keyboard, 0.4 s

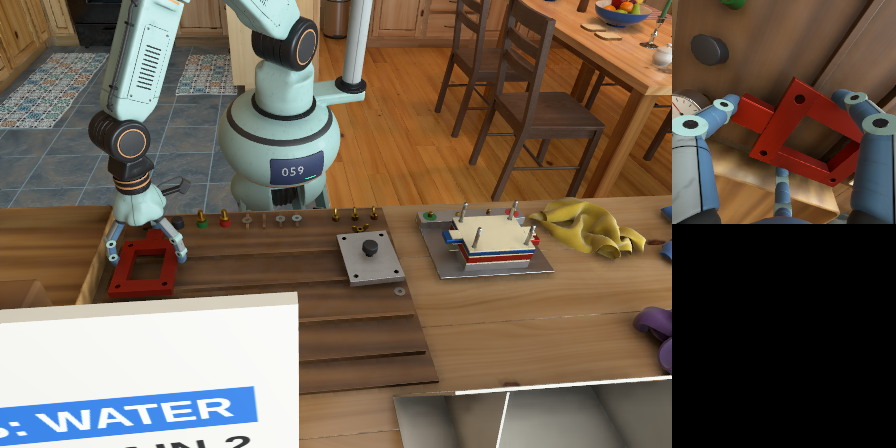R -339 643 692, 1 100 0, 12 0 -99, 114, tips 0 -61 148, 60 31 146, -59 31 147. Base. Camera 681, 3 63 77, 100 -5 0

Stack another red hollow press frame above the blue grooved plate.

> d42 r43 w4 e5 x15 index -1 1 0 middle 1 1 -1
